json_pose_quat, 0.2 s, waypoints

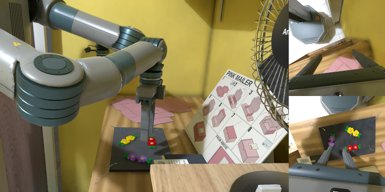R 589 -12 89, 0 0 -100, 9 100 0, 48. L 284 438 86, 0 0 -100, 0 100 0, 128. Base. Camera 677 -667 416, -15 94 -30, 98 17 5
{"right": {"position": [0.589, -0.012, 0.089], "rotation": [0.000, -0.044, -0.999, -0.002], "gripper": 0.048}, "left": {"position": [0.284, 0.438, 0.086], "rotation": [0.001, 0.000, -1.000, 0.001], "gripper": 0.128}, "base": [0.000, 0.000, 0.000]}

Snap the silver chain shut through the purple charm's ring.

{"right": {"position": [0.586, -0.042, 0.075], "rotation": [0.000, -0.059, -0.998, 0.000]}, "left": {"rotation": [0.001, 0.000, -1.000, 0.000]}}
